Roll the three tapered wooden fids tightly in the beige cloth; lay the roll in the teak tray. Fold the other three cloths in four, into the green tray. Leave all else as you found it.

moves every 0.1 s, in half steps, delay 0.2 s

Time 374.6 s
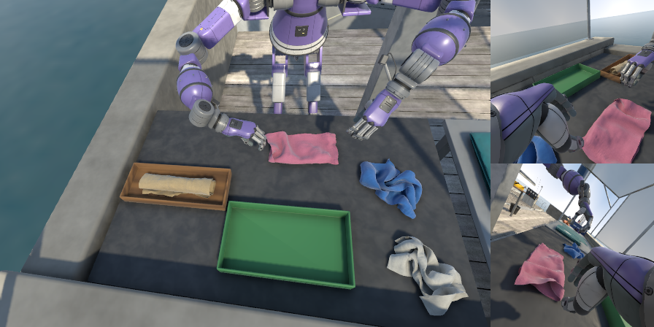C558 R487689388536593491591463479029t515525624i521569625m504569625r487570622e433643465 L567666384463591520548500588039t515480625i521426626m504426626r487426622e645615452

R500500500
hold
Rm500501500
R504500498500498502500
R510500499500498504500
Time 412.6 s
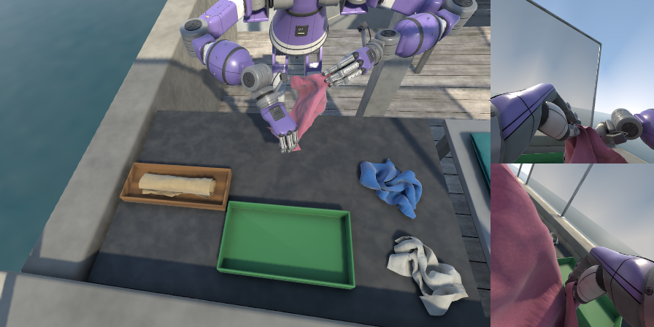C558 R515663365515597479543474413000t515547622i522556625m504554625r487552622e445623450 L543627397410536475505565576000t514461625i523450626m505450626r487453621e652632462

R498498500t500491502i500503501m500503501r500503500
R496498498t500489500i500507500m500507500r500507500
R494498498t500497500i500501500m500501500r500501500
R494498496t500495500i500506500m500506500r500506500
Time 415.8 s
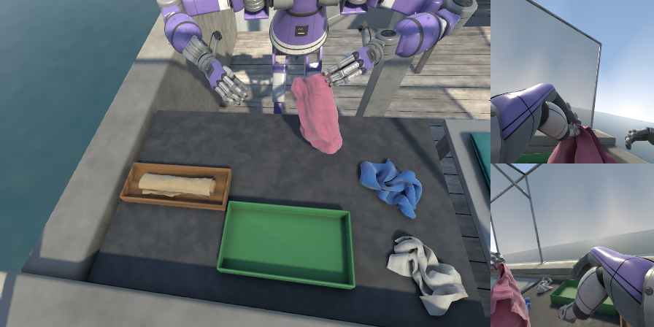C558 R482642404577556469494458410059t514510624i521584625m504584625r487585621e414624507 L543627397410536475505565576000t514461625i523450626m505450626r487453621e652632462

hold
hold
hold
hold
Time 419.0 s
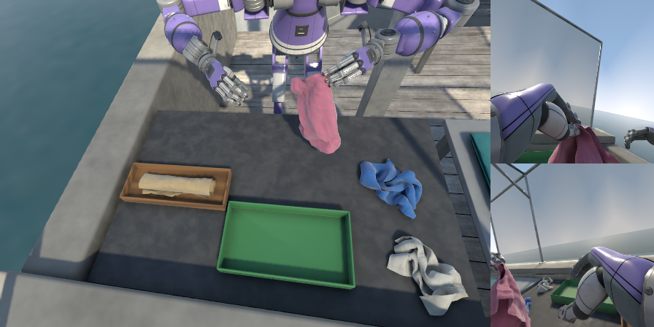C558 R482642403577556470494459409059t515510624i521584625m504584625r487585621e414624507 L542626397410537476505562578000t514461625i523450626m505450626r487453621e652630462

R513504487509498493500t500499500 L501500484524500498500
R513502489508498495500t500499500i500502500m500502500 L499500486522500498500
R515502489510498495500t500499500 L499500486522500498500
R515504489511498493500t500498500r500501500 L501502486522500498500
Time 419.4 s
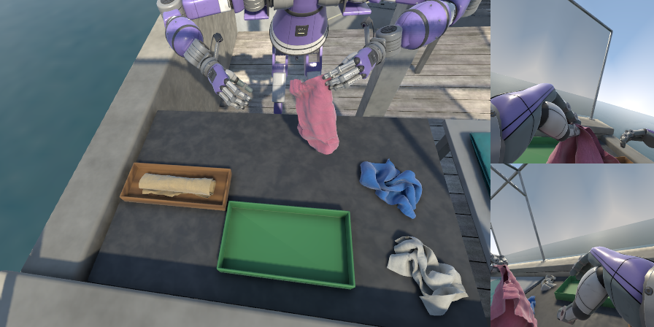C558 R485642401581554475494465406063t515508625i521586625m504586625r487587621e414626503 L542627394410541482506550587000t514461625i523450626m505450626r487453621e651616460

R513504489509498493500i500501500m500501500 L501500484522498498500
R513504489509498493500t500498500i500501500m500501500r500502500 L499502486522498498500
R513504487511498493500 L499500484522500498500
R513504487511498493500i500502500m500502500 L499502484524500498500
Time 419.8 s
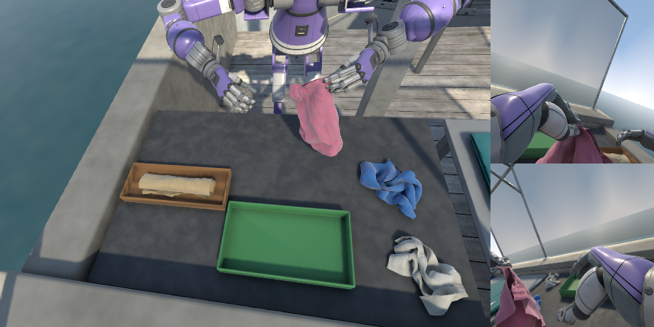C558 R488643399584551480494472404066t515506625i521587625m504587625r487588621e415627499 L542627391411544489506535594000t514461625i523450626m505450626r487453621e648602459

R515504489508498495500t500499500 L499500484524500498500
R513504489508500495500t500499500r500501500e505498480 L499500486520500499500
R511504491508500495500e503496486 L499500490516500499500
R506502494 L500502494512500499500
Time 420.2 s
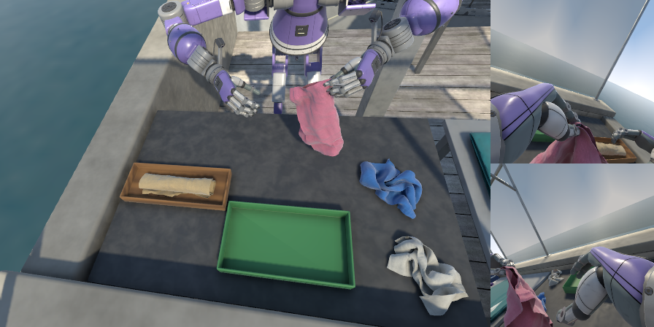C558 R491644396586548485494480402069t515505625i521589626m504589625r487589621e416628494 L542627388411546497506518598000t514461625i523450626m505450626r487453621e643592459

R502500498502498498500 L500500496
hold
R500500500500500500500
hold
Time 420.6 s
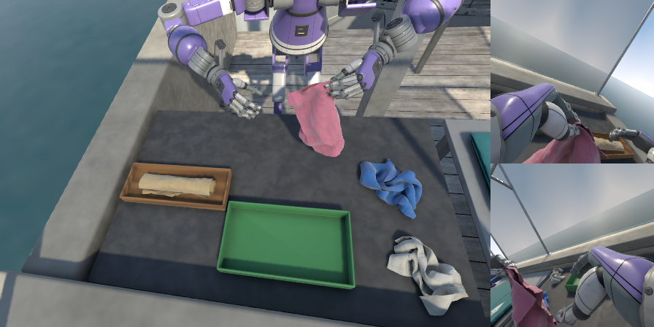C558 R493644395588546487494483402069t515505625i521589626m504589625r487590621e417628492 L542628387412547501506511599000t514461625i523450626m505450626r487453621e640589458

hold
hold
hold
R510502507500502496500t500499500
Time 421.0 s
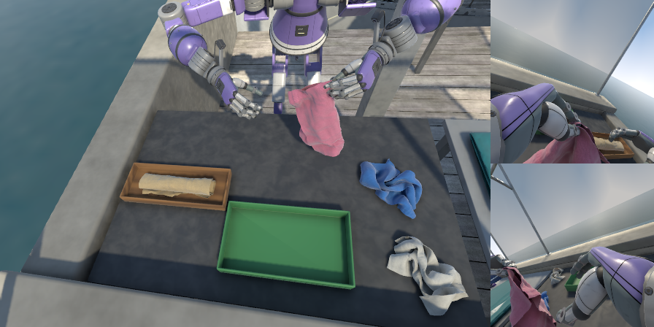C558 R493644395588546487494483402069t515505625i521589626m504589625r487590621e417628492 L542628387412547500506511599000t514461625i523450626m505450626r487453621e640589458

R521502514500504494500i500501500m500501500r500501500
R533504516501506492500
R539504519503508490500
R537502517503506490500
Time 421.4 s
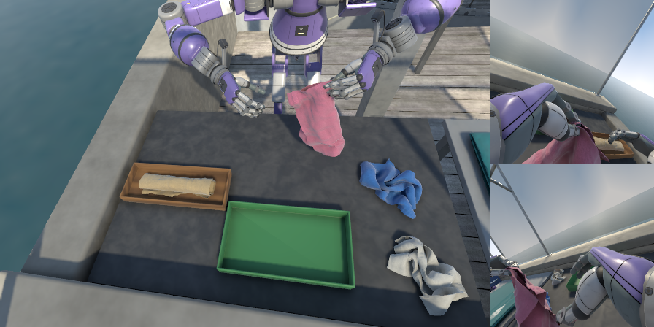C558 R495644397589544485491483402070t515504625i521590626m504590625r487590622e417628492 L542628387412547500506511599000t514461625i523450626m505450626r487453621e640589458

R535500513503504492500
R535502511502504494500
R538504505501506492500
R542502501501506492500
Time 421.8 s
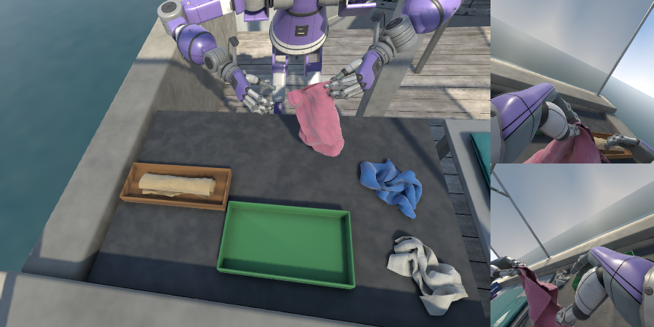C558 R503644400590539482487485402071t515504625i521590626m504590625r487590621e417627491 L542628387412547500506511599000t514461625i523450626m505450626r487453621e640589458

R548502497503506492500
R548502495503506492500t500501500i500499500m500499500r501499500
R547502493502506494500t500504500i500498500
R547502493502504496500t500501500i500499500m500498500
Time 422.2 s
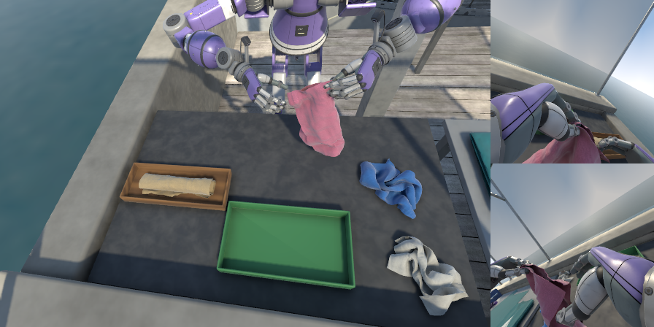C558 R513645400592534479482488402071t515504625i521590626m504590625r487590621e419636487 L542628387412547500506511599000t514461625i523450626m505450626r487453621e640589458

R537500493502502496500t500504500i500497500m500498500r500499500e522524469
R525500494t500499500i500499500m500499500e516512479
R512502497500502500500e507506488
Ri500501500
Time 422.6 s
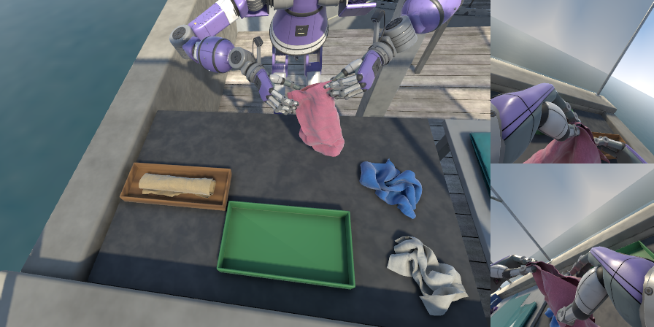C558 R522645398592531477479490403066t515507625i521588626m504588625r488589621e424644480 L542628387412547500506511599000t514461625i523450626m505450626r487453621e640589458

R500500500
hold
hold
hold
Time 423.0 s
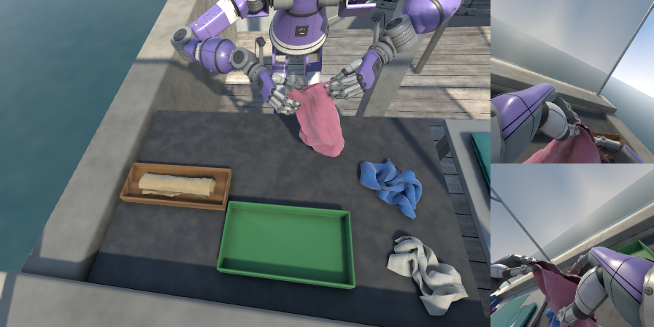C558 R523645398592531476478490403067t515506625i521588626m504588625r488589621e425645479 L542628387412547500506511599000t514461625i523450626m505450626r487453621e640589458

Rt500501500i500498500m500498500r500498500
Rt500504500i500496500m500495500r500495500
Ri500496500r500495500
Rt500504500i500495500m500495500r500495500
Rt500504500i500495500m500495500r500495500
Rt500504500i500495500m500495500r500495500
Rt500504500i500495500m500495500r500495500
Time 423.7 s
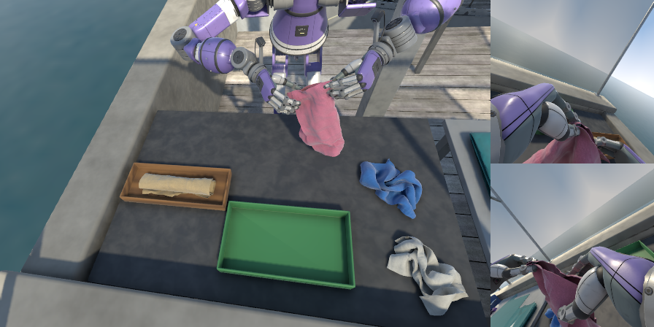C558 R523645398592531476478490403059t515509625i521584626m504583625r488584621e425645479 L542628387412547500506511599000t514461625i523450626m505450626r487453621e640589458

Rt500504500i500495500m500495500r500495500
Rt500504500i500495500m500495500r500495500
Rt500504500i500495500m500495500r500495500
Rt500504500i500495500m500495500r500495500
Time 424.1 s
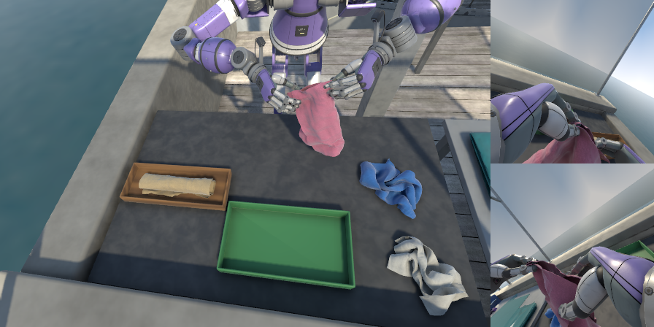C558 R523645398592531476478490403050t515513625i521578626m504578625r488579622e425645479 L542628387412547500506511599000t514461625i523450626m505450626r487453621e640589458

Rt500505500i500494500m500495500r500495500
Rt500505500i500494500m500495500r500495500
Rt500505500i500494500m500495500r500495500
Rt500505500i500494500m500495500r500495500
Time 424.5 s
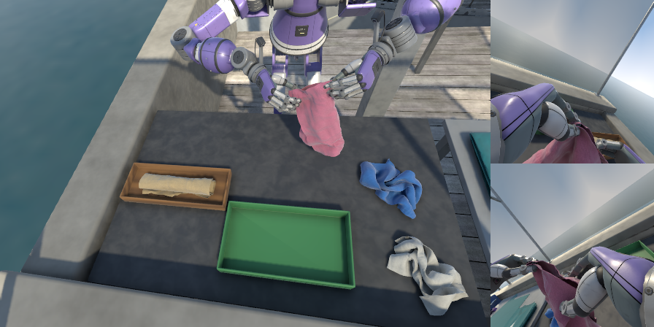C558 R523645398592531476478490403039t515518625i521572626m504571625r488572622e425645479 L542628387412547500506511599000t514461625i523450626m505450626r487453621e640589458

Rt500505500i500494500m500495500r500495500
Rt500506500i500494500m500495500r500495500
Rt500506500i500494500m500495500r500495500
Rt500506500i500494500m500495500r500495500
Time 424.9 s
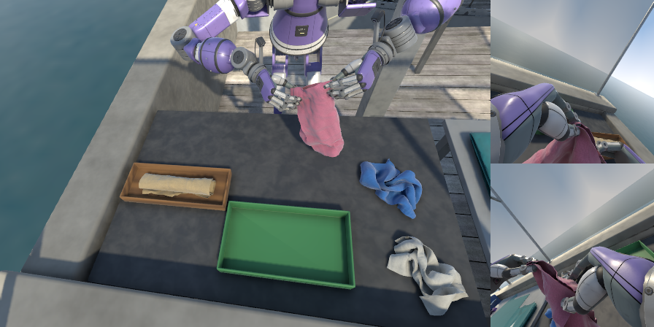C558 R523645398592531476478490403025t515524625i521564626m504565625r488566622e425645479 L542628387412547500506511599000t514461625i523450626m505450626r487453621e640589458

Rt500506500i500494500m500495500r500495500
Rt500506500i500494500m500495500r500495500
Rt500506500i500493500m500495500r500495500
Rt499506500i500493499m500495500r500495500
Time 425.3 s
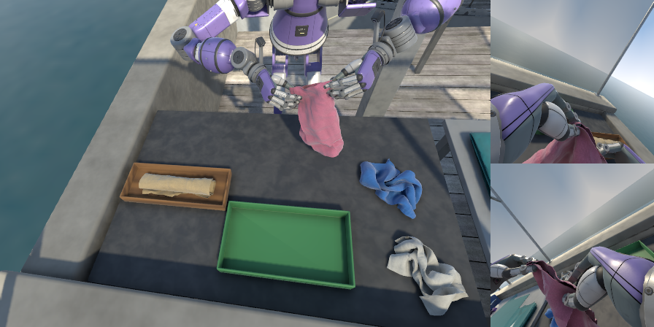C558 R523645398592531476478490403011t515531625i521557626m504558625r488559622e425645479 L542628387412547500506511599000t514461625i523450626m505450626r487453621e640589458

Rt499506500i500493499m500495500r500495500
Rt500507500m500495500r500495500
Rt500509499m500494500r500495500
Rt501508498i499497499m500498499r500495500
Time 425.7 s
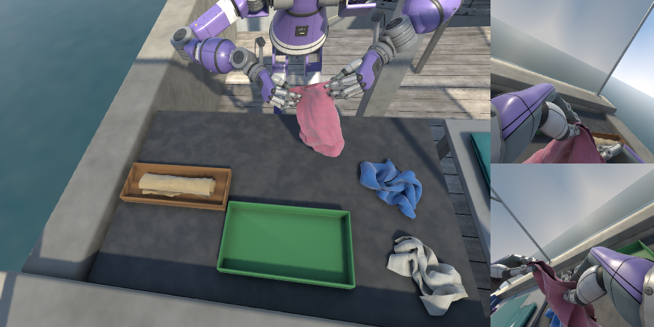C558 R523645398592531476478490403000t515536625i522551626m504553626r488553622e425645479 L542628387412547500506511599000t514461625i523450626m505450626r487453621e640589458

Rt502518493i498490496m500496497
Rt503527488i498484493m501493495
Rt504531486i498482492m501491495
Rt504530487
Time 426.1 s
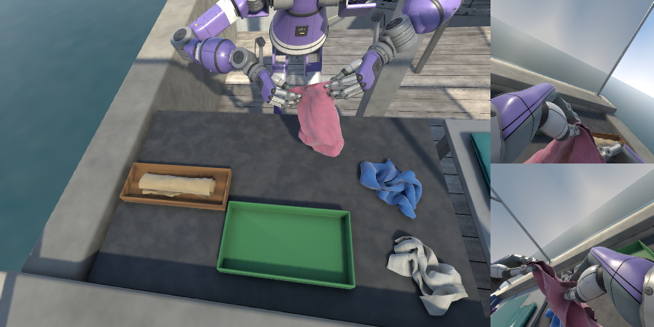C558 R523645398592531476478490403000t515538626i522552626m504551626r488548622e425645479 L542628387412547500506511599000t514461625i523450626m505450626r487453621e640589458

hold
hold
hold
hold
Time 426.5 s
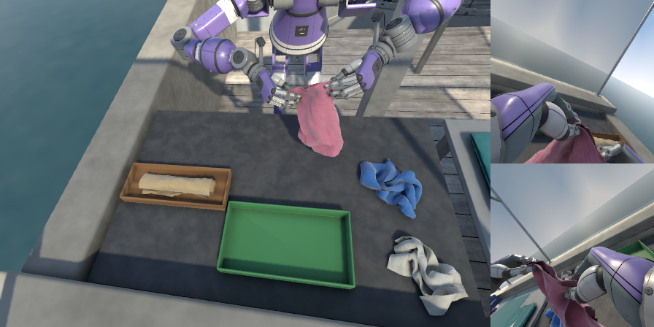C558 R523645398592531476478490403000t514540625i520551626m504550625r488547622e425645479 L542628387412547500506511599000t514461625i523450626m505450626r487453621e640589458

hold
hold
hold
hold
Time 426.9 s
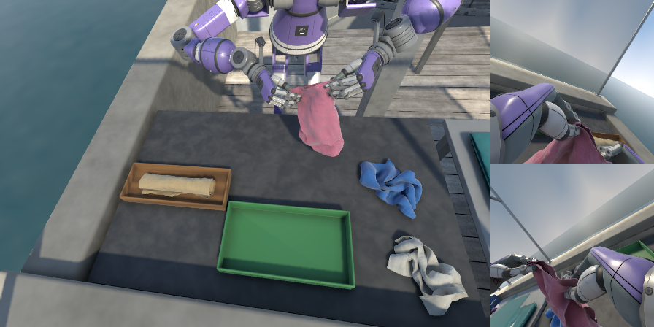C558 R523645398592531476478490403000t514540625i520551626m504550625r488547622e425645479 L542628387412547500506511599000t514461625i523450626m505450626r487453621e640589458

hold
R499494490498498506500 L502500494496500498500
R497488480495498512500 L503500488490498495500
R494484472493498518500 L503500482486498493500
R494480468492496522500 L506502478485498491500e492496493
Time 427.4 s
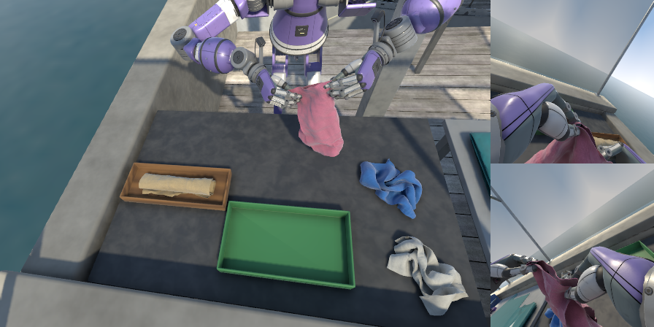C558 R523645397592532476479489403000t514540625i520551626m504550625r488547622e425644478 L542628387412547500506512599000t514461625i523450626m505450626r487453621e640589458

R494476466492496524500 L506500478485498491500e490494493
R495474464490498523500 L506500478484498493500e490496493
R495476464490498523500 L504502478484498493500e491498491
R494476466490500523500 L504500478487498491500e489496491
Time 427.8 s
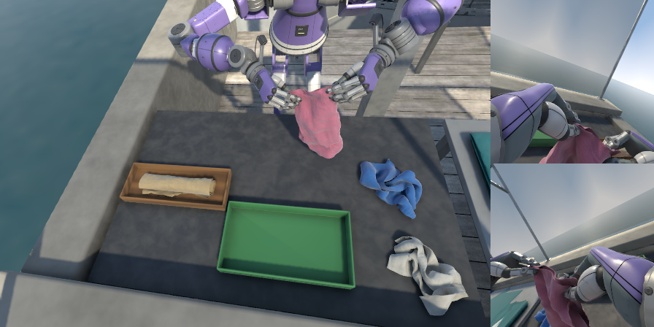C558 R521641391587544477484481403000t514540625i520551626m504550625r488547622e426636473 L543628382415552493506522597000t514461625i523450626m505450626r487453621e639588457

R495474464488500523500 L504498478487496491500
R496476466490502521500 L504500476487496491500
R498474468490502521500 L504498478489498491500
R496474466488502521500 L504500478491496491500
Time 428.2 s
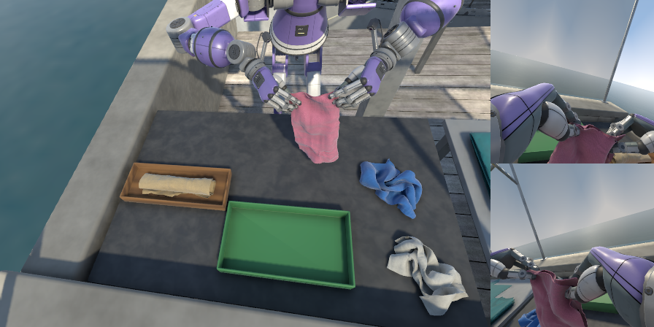C558 R520637384579556474488472405000t514540625i520551626m504550625r488547622e429629467 L544628378418556487506531595000t514461625i523450626m505450626r487453621e636587455

R496474466488502521500 L504498478490496493500
R496474470489504519500 L501498480490496493500
R500478476491504513500 L501500484492496493500
R499486484493502510500 L501500490
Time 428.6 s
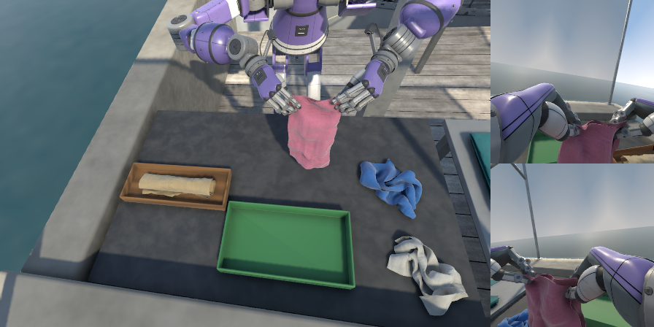C558 R518631375568566468493463407000t514540625i520551626m504550625r488547622e432624462 L545628372422559480506539592000t514461625i523450626m505450626r487453621e633586453

R499494492
hold
R500500500 L500500500
hold
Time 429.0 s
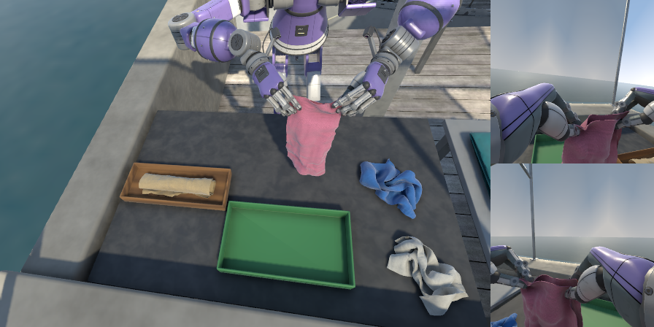C558 R518628371562570464494458410000t514540625i520551626m504550625r488547622e434622460 L545628370424561476505542590000t514461625i523450626m505450626r487453621e632585453

hold
hold
hold
hold
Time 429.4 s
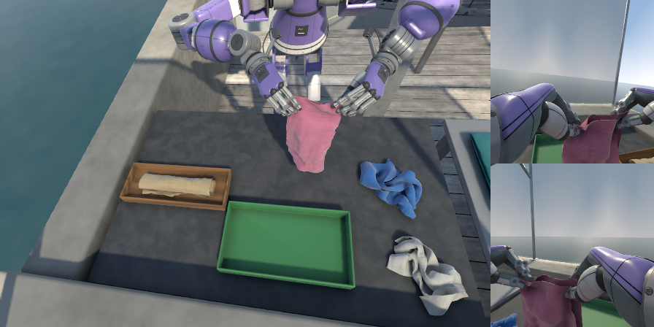C558 R518628371562570464494458410000t514540625i520551626m504550625r488547622e434622460 L545628370424561476505542590000t514461625i523450626m505450626r487453621e632585453

hold
hold
hold
hold
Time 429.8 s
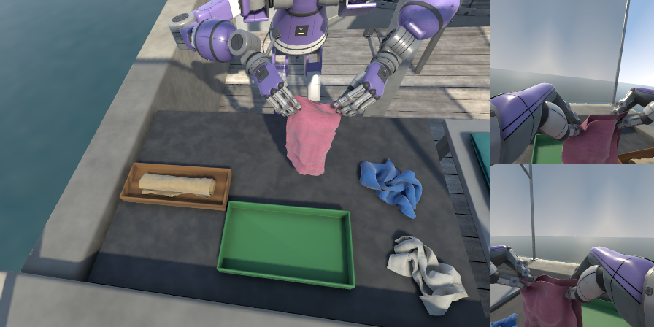C558 R518628371562570464494458410000t514540625i520551626m504550625r488547622e434622460 L545628370424561476505542590000t514461625i523450626m505450626r487453621e632585453

hold
hold
hold
hold
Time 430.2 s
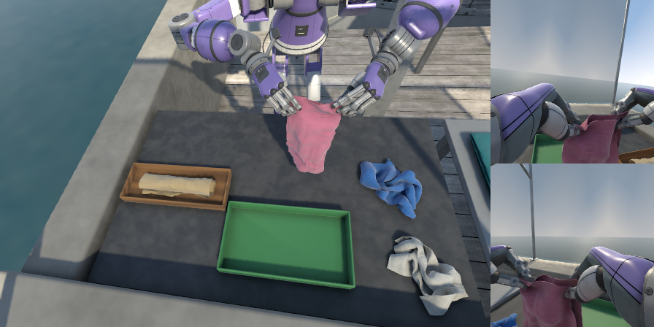C558 R518628371562570464494458410000t514540625i520551626m504550625r488547622e434622460 L545628370424561476505542590000t514461625i523450626m505450626r487453621e632585453

hold
hold
hold
hold
